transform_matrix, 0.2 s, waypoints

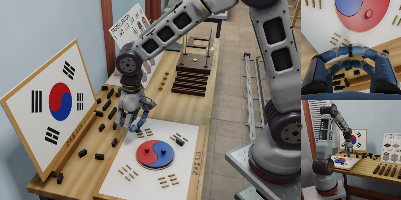R 698 -295 63, 0 0 -100, 91 41 0, 4, tips 18 -11 131, 18 9 131, -18 7 129, -18 -5 130. Base. Camera 1004 362 666, -41 -72 -57, -87 49 0
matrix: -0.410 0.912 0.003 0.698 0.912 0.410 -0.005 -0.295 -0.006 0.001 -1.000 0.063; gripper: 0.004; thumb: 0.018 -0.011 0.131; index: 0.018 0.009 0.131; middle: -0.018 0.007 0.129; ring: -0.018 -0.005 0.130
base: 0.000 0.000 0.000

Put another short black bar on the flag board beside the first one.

matrix: -0.322 0.947 -0.005 0.655 0.947 0.322 0.000 -0.268 0.001 -0.005 -1.000 0.062; gripper: 0.000; thumb: 0.018 -0.007 0.129; index: 0.018 0.003 0.128; middle: -0.018 0.004 0.128; ring: -0.018 -0.002 0.128
